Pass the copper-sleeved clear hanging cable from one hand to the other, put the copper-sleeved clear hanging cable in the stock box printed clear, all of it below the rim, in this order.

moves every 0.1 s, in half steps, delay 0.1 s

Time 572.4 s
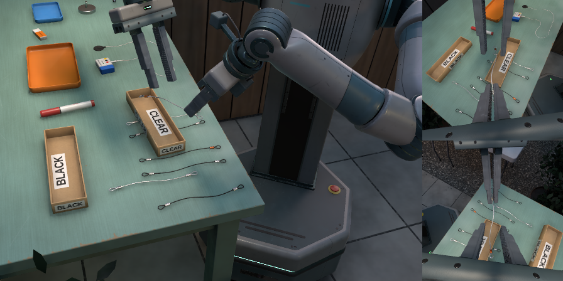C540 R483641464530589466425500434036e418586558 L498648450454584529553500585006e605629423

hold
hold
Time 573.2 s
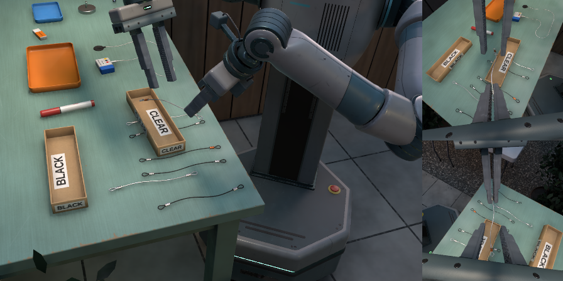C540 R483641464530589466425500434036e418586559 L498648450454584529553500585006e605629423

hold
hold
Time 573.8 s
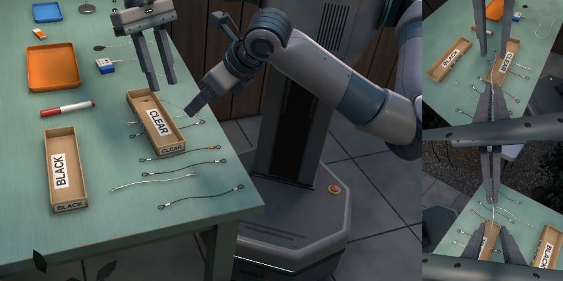C540 R483643463530589466424500435036e418586558 L498648450454584529553500585006e605629423

R520544487500508500500
R518538488500506500500
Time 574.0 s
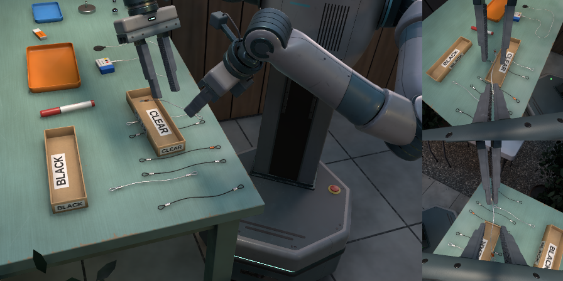C540 R485647461529589465423500436036e418585556 L498648450454584529553500585006e605629423

R513524491
hold
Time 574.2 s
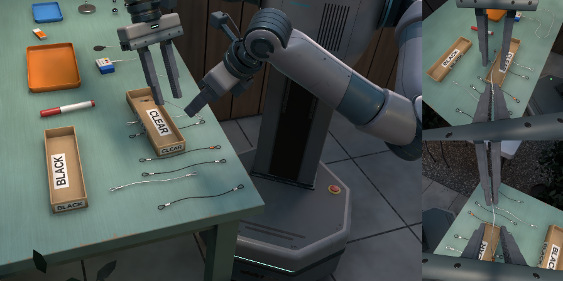C540 R486650460528589465422500438036e418584554 L498648450454584529553500585006e605629423

hold
hold
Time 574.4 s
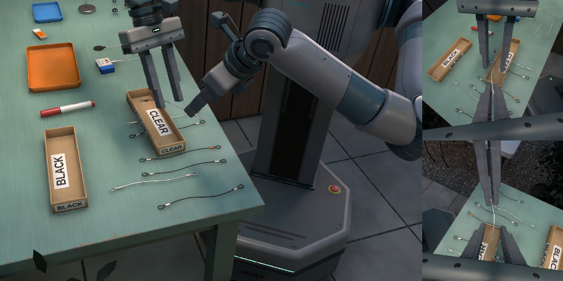C540 R487651460528589465421500438036e418584552 L498648450454584529553500585006e605629423

hold
R503498501500502500464
hold
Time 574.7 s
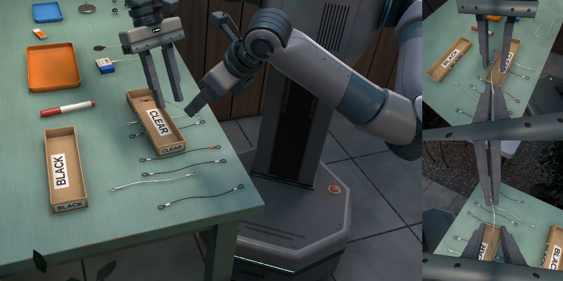C540 R487651460528589465421500438036e418584552 L498648450454584529553500585006e605629423

hold
hold
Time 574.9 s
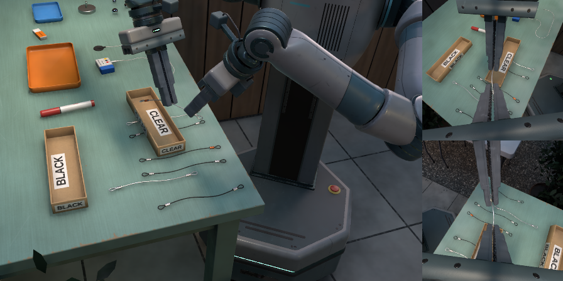C540 R487651460528589464421500439001e418584552 L498648450454584529553500585006e605629423

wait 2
L503498501500500500540
L503498501500500500540
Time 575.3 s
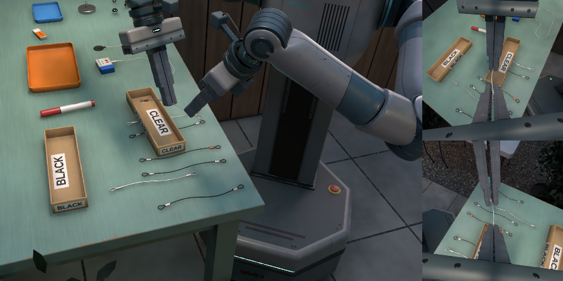C540 R487651460528589464421500439001e418584552 L498648450454584529553500585006e605629423

L503498501500500500540
L501498502500500500514
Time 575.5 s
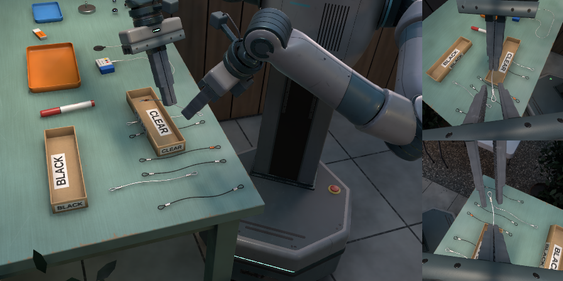C540 R487651460528589464421500439001e418584552 L498648450454584529553500585041e605629423

hold
hold
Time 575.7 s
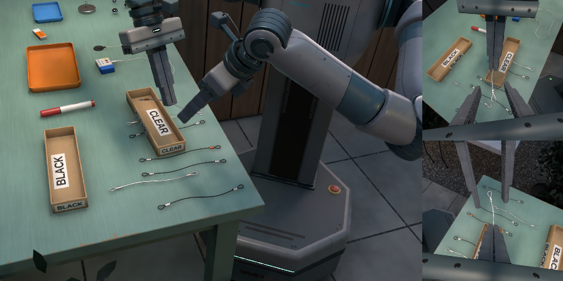C540 R487651460528589464421500439001e418584552 L498648450454584529553500585055e605629423

hold
hold
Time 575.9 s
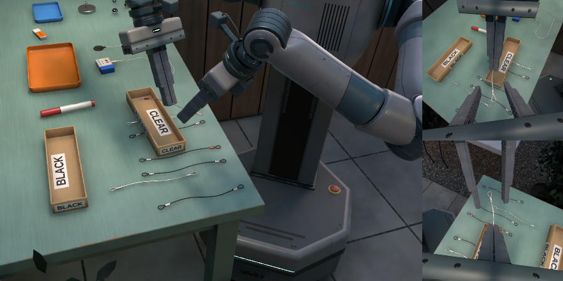C540 R487651460528589464421500439001e418584552 L498648450454584529553500585055e604629423

hold
hold
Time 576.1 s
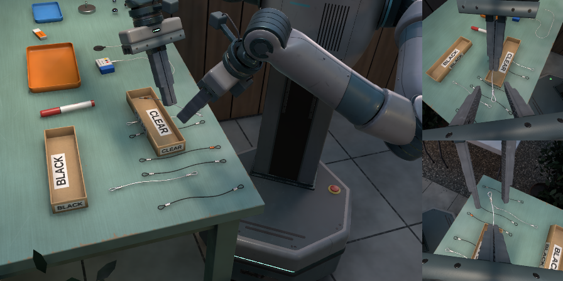C540 R487651460528589464421500439001e418584552 L498648450454584529553500585055e604629423

hold
hold
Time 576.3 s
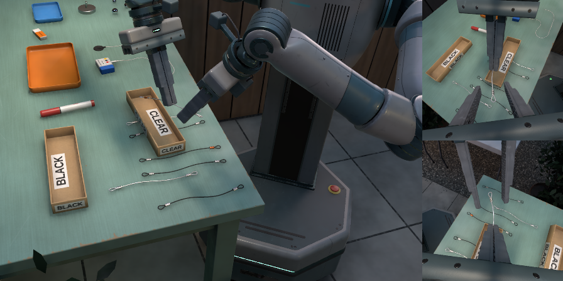C540 R487651460528589464421500439001e418584552 L498648450454584529553500585055e604629423

hold
hold
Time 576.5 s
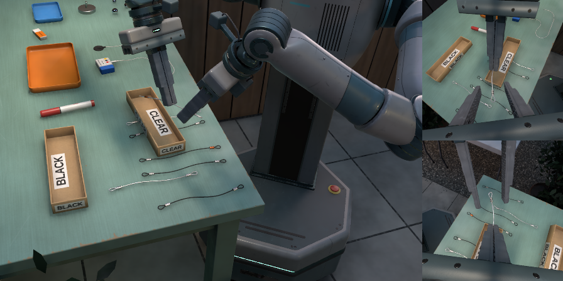C540 R487651460528589464421500439001e418584552 L498648450454584529553500585055e604629423

hold
hold
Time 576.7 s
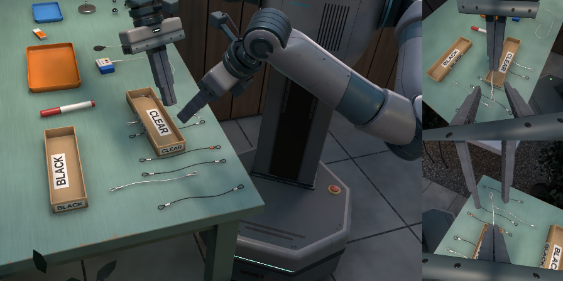C540 R487651460528589464421500439001e418584552 L498648450454584529553500585055e604629423

hold
hold
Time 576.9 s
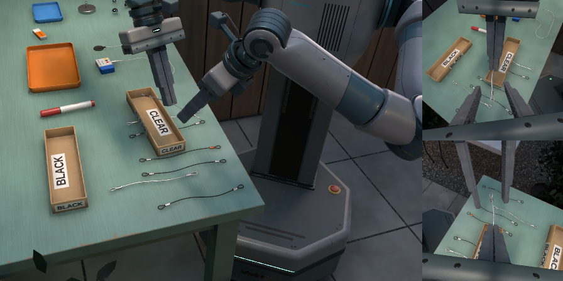C540 R487651460528589464421500439001e418584552 L498648450454584529553500585055e604629423

hold
hold
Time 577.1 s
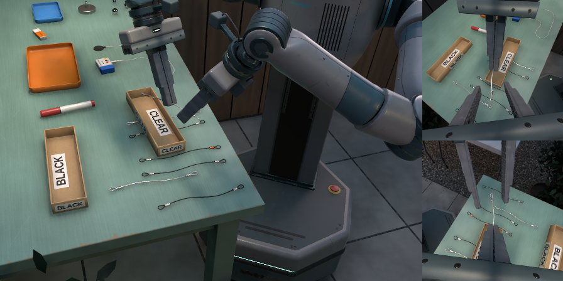C540 R487651460528589464421500439001e418584552 L498648450454584529553500585055e604629423

hold
hold
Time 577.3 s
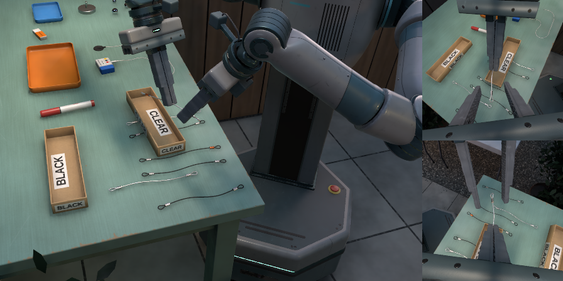C540 R487651460528589464421500439001e418584552 L498648450454584529553500585055e604629423

hold
hold
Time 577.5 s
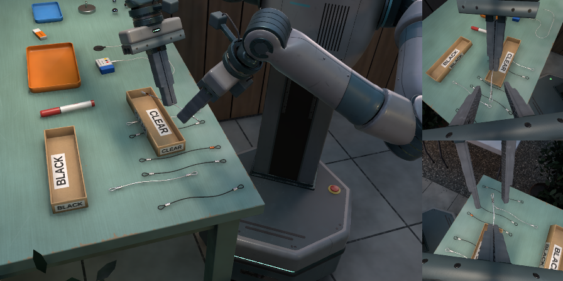C540 R487651460528589464421500439001e418584552 L498648450454584529553500585055e604629423

hold
hold
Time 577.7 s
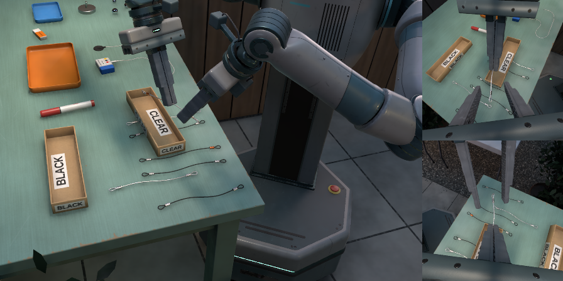C540 R487651460528589464421500439001e418584552 L498648450454584529553500585055e604629423

hold
hold
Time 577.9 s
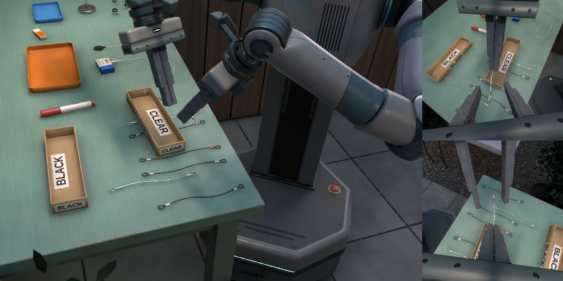C540 R487651460528589464421500439001e418584552 L498648450454584529553500585055e604629423

hold
hold
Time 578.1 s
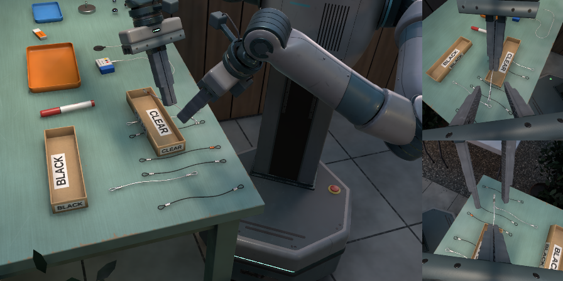C540 R487651460528589464421500439001e418584552 L498648450454584529553500585055e604629423

hold
hold
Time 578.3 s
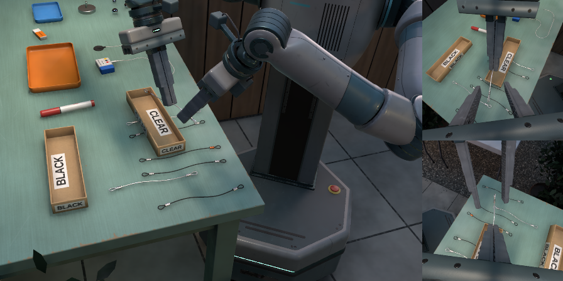C540 R487651460528589464421500439001e418584552 L498648450454584529553500585055e604629423

hold
hold
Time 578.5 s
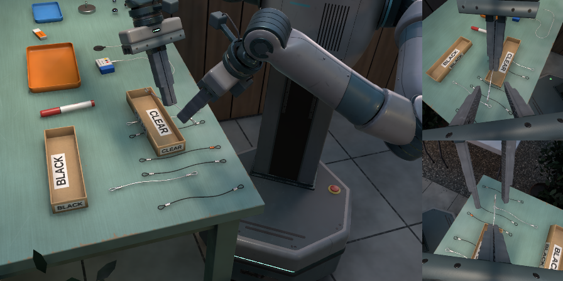C540 R487651460528589464421500439001e418584552 L498648450454584529553500585055e604629423

hold
hold
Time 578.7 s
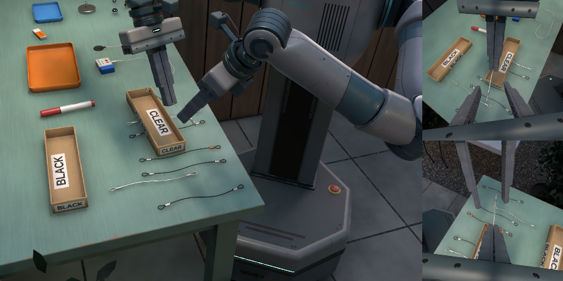C540 R487651460528589464421500439001e418584552 L498648450454584529553500585055e604629423

hold
hold
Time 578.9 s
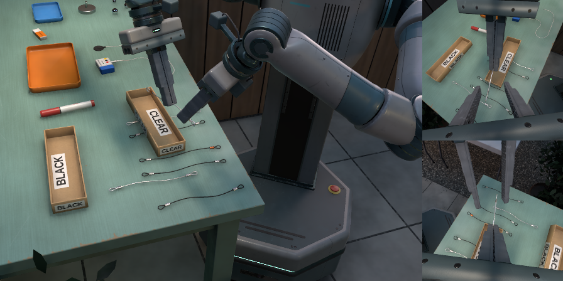C540 R487651460528589464421500439001e418584552 L498648450454584529553500585055e604629423

hold
hold
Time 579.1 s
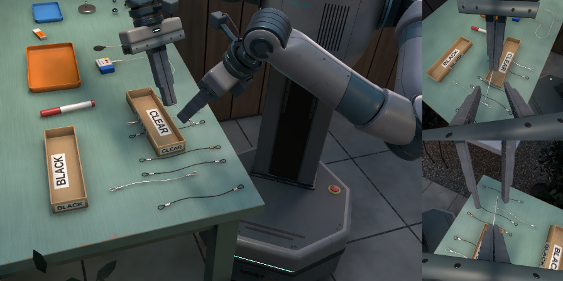C540 R487651460528589464421500439001e418584552 L498648450454584529553500585055e604629423

hold
hold
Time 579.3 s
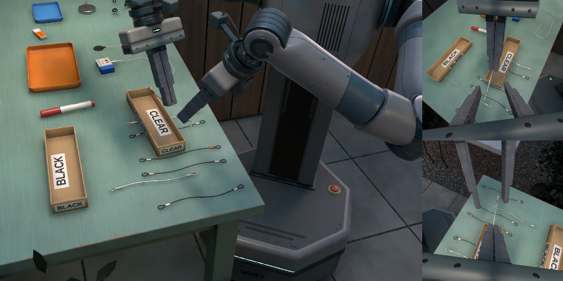C540 R487651460528589464421500439001e418584552 L498648450454584529553500585055e604629423

hold
hold
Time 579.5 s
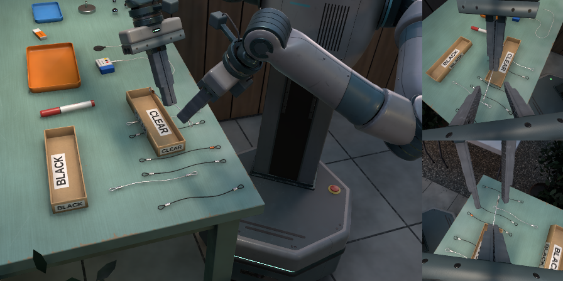C540 R487651460528589464421500439001e418584552 L498648450454584529553500585055e604629423

hold
hold
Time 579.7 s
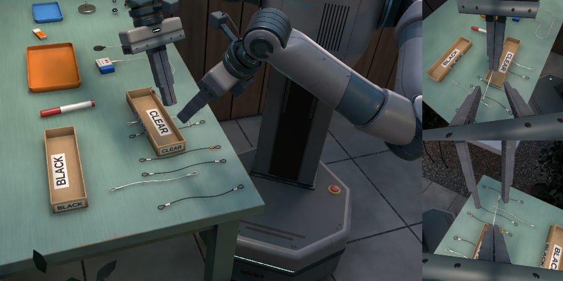C540 R487651460528589464421500439001e418584552 L498648450454584529553500585055e604629423

hold
hold
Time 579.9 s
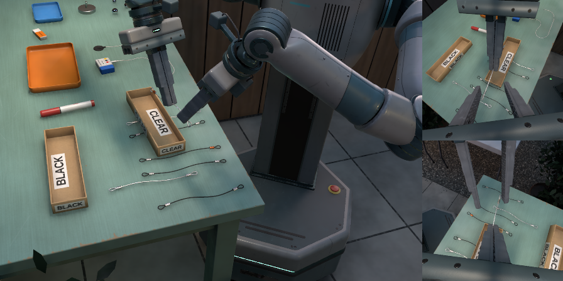C540 R487651460528589464421500439001e418584552 L498648450454584529553500585055e604629423

hold
hold
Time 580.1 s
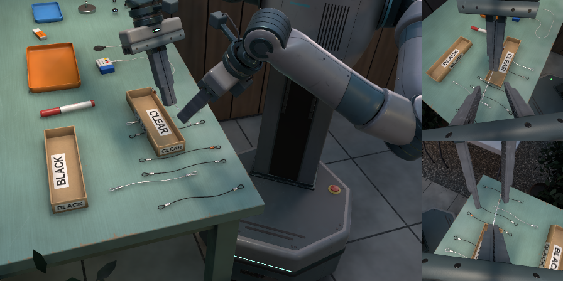C540 R487651460528589464421500439001e418584552 L498648450454584529553500585055e604629423

hold
hold
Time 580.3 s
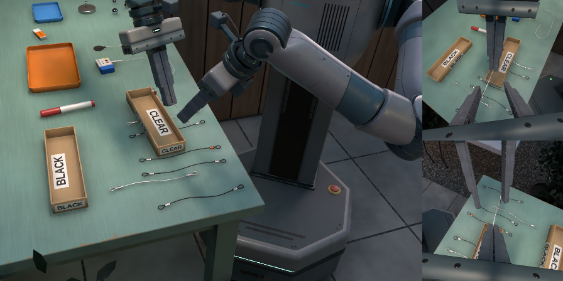C540 R487651460528589464421500439001e418584552 L498648450454584529553500585055e604629423

hold
hold
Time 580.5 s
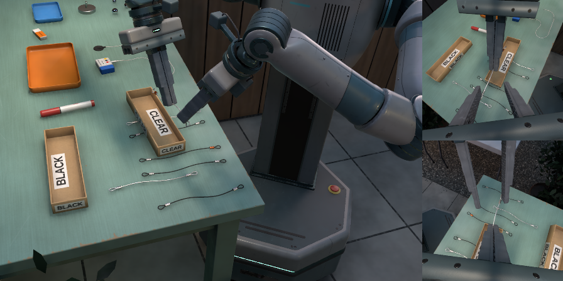C540 R487651460528589464421500439001e418584552 L498648450454584529553500585055e604629423

hold
R495498516503506501500 L515478494
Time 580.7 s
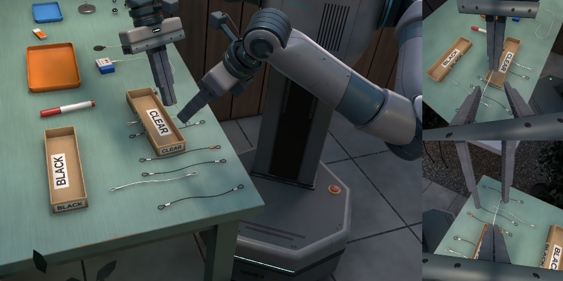C540 R487651460528589464421500439001e418584552 L498648450454584529553500585055e604629423

R488500532507512501500 L530458488
R477502554512522500500 L559438484
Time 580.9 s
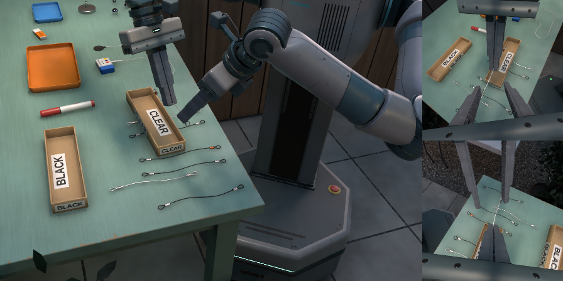C540 R487651460528589465421501439001e418584552 L498647450454584529553500585055e605629423

R470504566516530500500 L586430487
R463508579521534500500 L610438493
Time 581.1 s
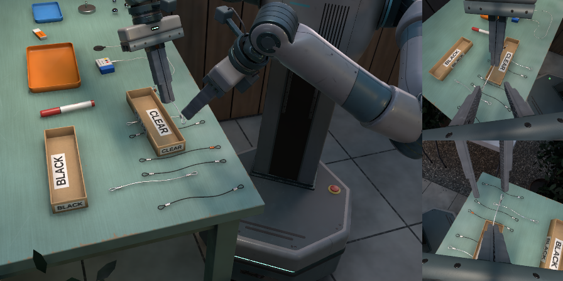C540 R485652463526590466418502443001e418585555 L502643448454584529553500585055e607627422

R463518582522536502500 L620450498
R468542575521532500500 L608464502
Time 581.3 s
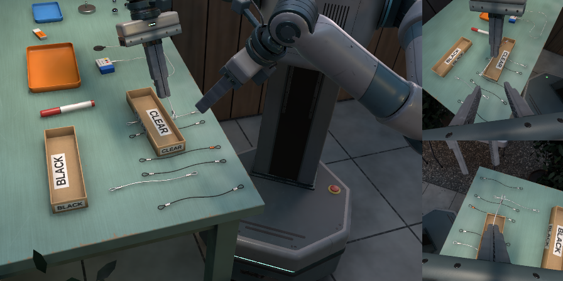C540 R482652469523592468413505451001e417588560 L509637447453584528552500585055e613624420

R473568560517526502500e489558531 L587476505
R483588539512518500500e492550515 L555486504
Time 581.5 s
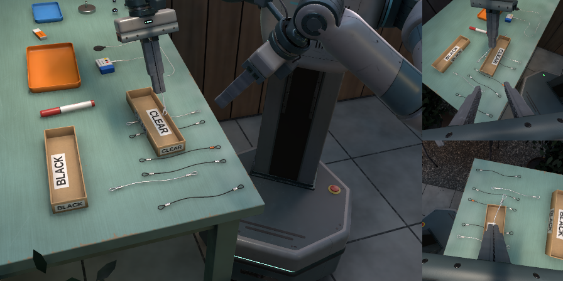C540 R479654476520594471409507460001e416592565 L519634447453584528552501585055e621623418

R492598523e493540504
R499594510e496526493
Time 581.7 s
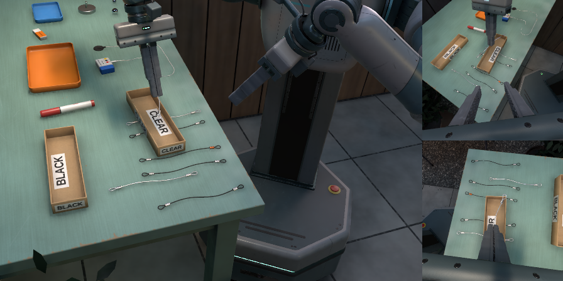C540 R477661479518595473406509466001e416597567 L524633447453584528552501585055e625623418

R502584504e496520489 L505498502
R502568504
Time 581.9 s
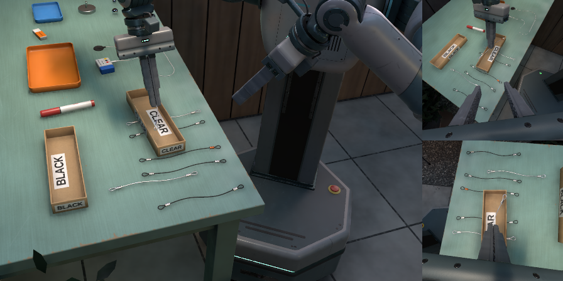C540 R476669480518595474406509468001e415600567 L525633447454584528553500585055e626623418

R501554502
R501532502
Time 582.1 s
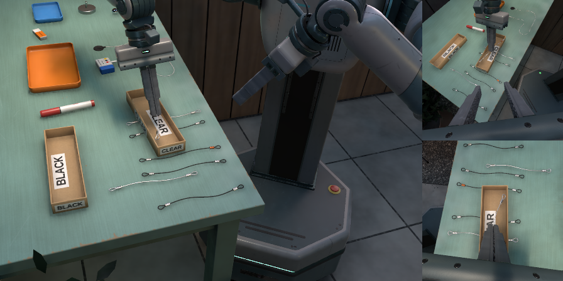C540 R476676480518595475406509468001e415601566 L526633447454584529553500585055e626623418

R501516502
hold
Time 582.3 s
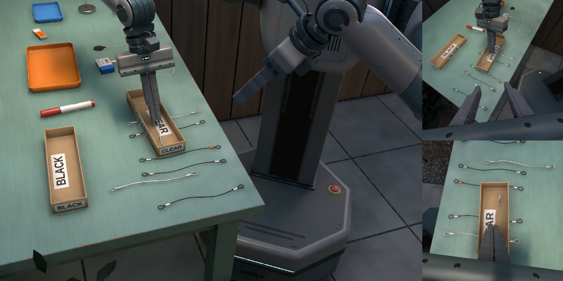C540 R476679480518595474406509468001e415602565 L526633447454584529553500585055e626623418

hold
R503498501
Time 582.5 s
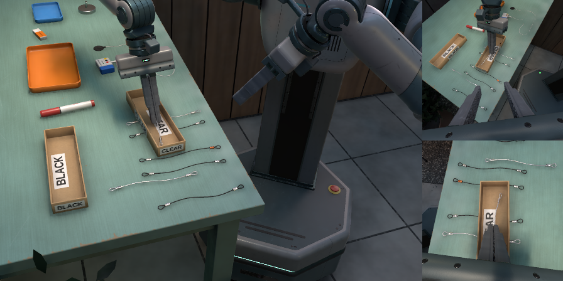C540 R476680481518595474406509468001e415602565 L526633447454584529553500585055e626623418

hold
hold
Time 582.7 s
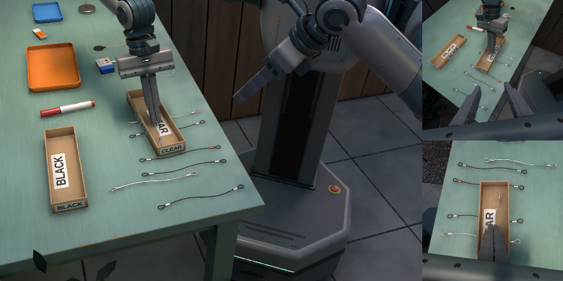C540 R476680481518595474406509468001e415602565 L526633447454584529553500585055e626623418

hold
hold
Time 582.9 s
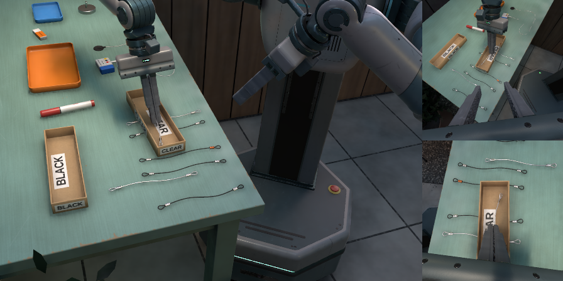C540 R476680481518595474406509468001e415602565 L526633447454584529553500585055e626623418

R503498501500500500520
hold
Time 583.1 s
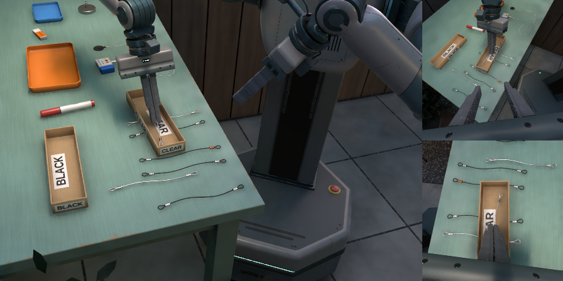C540 R476680481518595474406509468001e415602565 L526633447454584529553500585055e626623418

hold
hold
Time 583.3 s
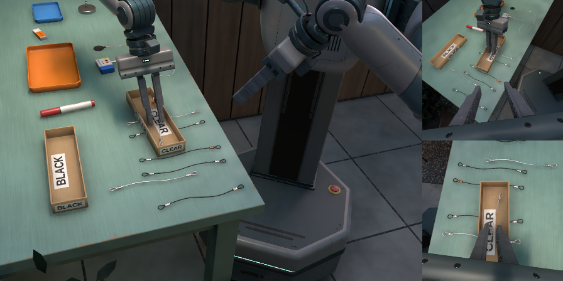C540 R477680480518595474406509468021e415602565 L526633447454584529553500585055e626623418

hold
hold
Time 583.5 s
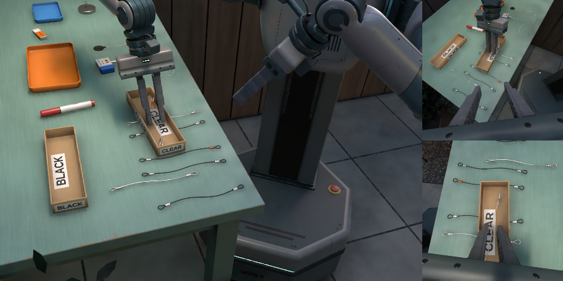C540 R477680480518595474406509468020e415602565 L526633447454584529553500585055e626623418

R501478502
R500456500
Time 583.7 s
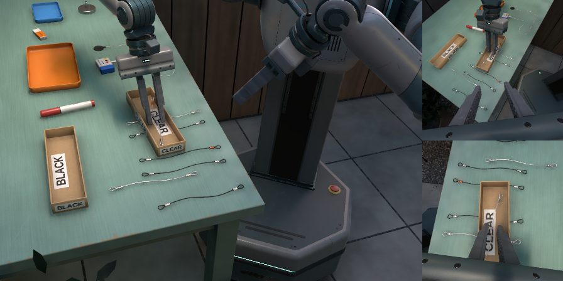C540 R477680480518595474406509468020e415602565 L526633447454584529553500585055e626623418

R496428493
R491410484
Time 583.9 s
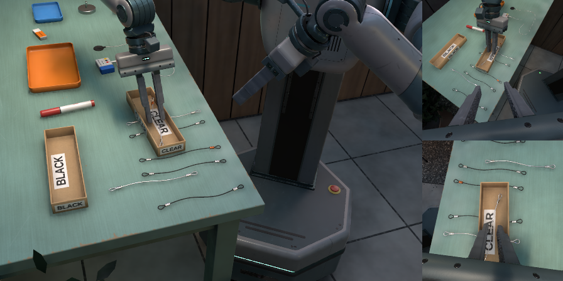C540 R476678480518595474406509468020e415602566 L525633447454584529553500585055e626623418

R483402468
R474402453
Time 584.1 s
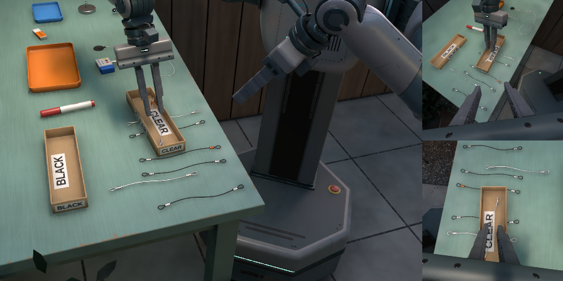C540 R476671479518595474406509468020e415600566 L525633448454584529553500585055e626623418

R468410442
R467418439e508448461
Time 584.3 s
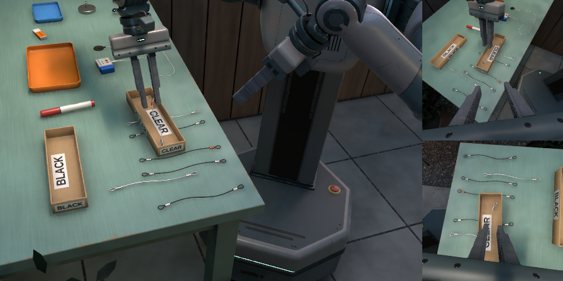C540 R474664476518595474406509468020e416596565 L526633448454584529553500585055e626623418

R471432447
R478448460
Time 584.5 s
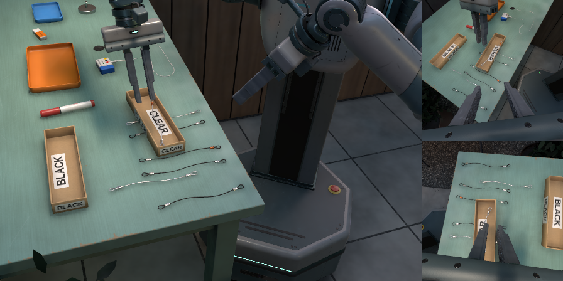C540 R471657471518595475406509468020e417591562 L526633447454584529553500585055e626623418

R487466475
R493482488
